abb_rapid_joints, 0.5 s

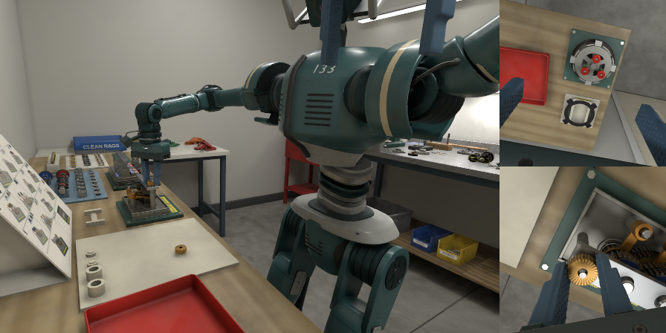R joints 62 83 -72 114 83 -82 169, 366 -400 119, 0 0 -100, 67 -75 0, 27. L joints 5 126 29 117 -42 98 -141, 289 300 433, 0 0 -100, 0 100 0, 110. Torso joints 476. Base. Camera 564 515 379, -50 -83 -23, -86 51 3
T_ROB_R: MoveAbsJ [61.6,83.3,-72.3,114.0,82.7,-81.9,169.0], vmax, fine, tool0;
T_ROB_R: g_MoveTo 27.1;
T_ROB_L: MoveAbsJ [4.9,125.6,28.9,117.3,-42.5,98.5,-140.9], vmax, fine, tool0;
T_ROB_L: g_MoveTo 110.0;
Set_torso [476.0];
Set_base [0.0,0.0,0.0];

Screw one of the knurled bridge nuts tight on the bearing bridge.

T_ROB_R: MoveAbsJ [61.5,83.3,-72.2,114.0,82.7,-81.9,165.8], vmax, fine, tool0;
T_ROB_R: g_MoveTo 42.1;
Set_base [0.0,0.1,0.0];
